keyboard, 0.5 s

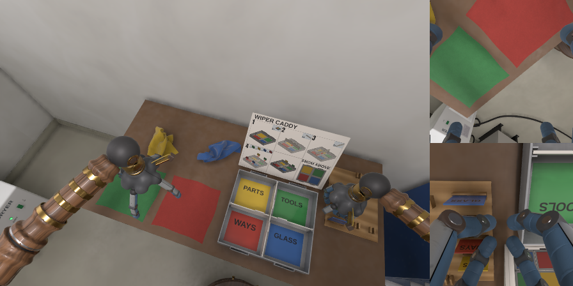R 498 973 223, -1 100 0, -45 0 89, 28, tips 0 -24 179, 24 0 179, 0 24 179, -23 0 179. L -236 812 262, -1 100 0, 95 0 -31, 195, tips 0 110 179, 110 0 179, 0 -110 179, -110 0 179. Base. Camera 1090, 0 88 48, 100 0 0

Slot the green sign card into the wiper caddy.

R> d65 f29 w8 l1
